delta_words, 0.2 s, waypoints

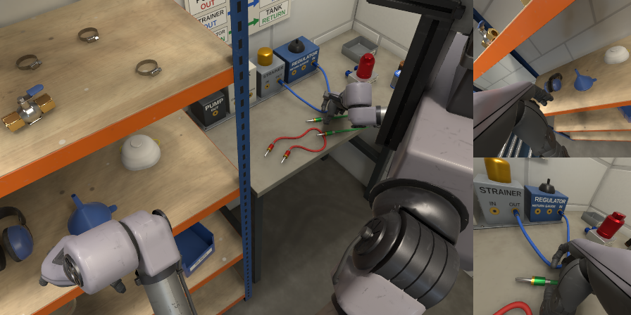R 271 975 965, -34 94 -2, 18 9 98, 20, tips 16 22 109, 23 70 110, 5 43 74, -11 40 66, -27 38 59. L -276 649 272, 0 100 0, 89 0 -46, 96, tips 15 12 123, 26 -105 124, 5 -106 125, -16 -106 122, -40 -102 103. Base. Camera 996, -3 78 63, 100 4 0

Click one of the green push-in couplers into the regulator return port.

R left 3 down 14 away 2 cw 1 close 6t500504500i500495500m500500500r500500500l500500500 L right 0 B500500500
